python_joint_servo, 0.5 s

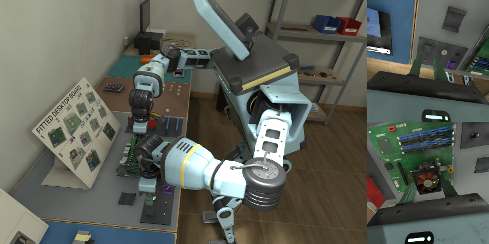R joints 124 -9 -105 64 -76 80 79, 508 107 109, 0 -1 -100, 13 99 -1, 57. L joints 118 65 -97 104 90 -85 -153, 482 375 96, -1 0 -100, -21 -98 0, 29. Torso joints 417. Base. Camera 492 896 764, -15 -81 -57, -99 14 7
right.servo_j([2.161, -0.166, -1.825, 1.115, -1.320, 1.395, 1.373])
right.gripper.move(0.057)
left.servo_j([2.062, 1.142, -1.697, 1.819, 1.571, -1.491, -2.673])
left.gripper.move(0.029)
torso.move(0.417)
base.move(0.000, 0.000, 0.000)

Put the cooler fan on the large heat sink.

right.servo_j([2.130, -0.196, -1.847, 1.090, -1.337, 1.365, 1.448])
right.gripper.move(0.047)
